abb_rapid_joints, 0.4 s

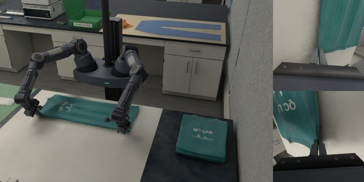R joints 24 80 40 42 -60 100 -80, 542 -296 25, -50 -1 -86, 86 0 -50, 4. L joints 24 80 35 40 -55 99 -83, 544 315 24, -50 0 -86, -86 -1 50, 4. Torso joints 572. Base. Camera 1791 718 1128, -82 -22 -53, -26 97 0
T_ROB_R: MoveAbsJ [24.5,80.4,40.1,41.9,-59.6,99.9,-79.5], vmax, fine, tool0;
T_ROB_R: g_MoveTo 3.6;
T_ROB_L: MoveAbsJ [24.1,79.5,34.7,39.6,-55.2,98.8,-83.0], vmax, fine, tool0;
T_ROB_L: g_MoveTo 3.8;
Set_torso [572.0];
Set_base [0.0,0.0,0.0];

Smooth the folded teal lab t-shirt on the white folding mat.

T_ROB_R: MoveAbsJ [24.1,80.7,40.1,40.8,-59.6,100.3,-80.0], vmax, fine, tool0;
T_ROB_R: g_MoveTo 1.7;
T_ROB_L: MoveAbsJ [23.5,79.9,34.6,38.1,-55.3,99.5,-83.8], vmax, fine, tool0;
T_ROB_L: g_MoveTo 0.0;
Set_base [0.1,-0.1,0.0];
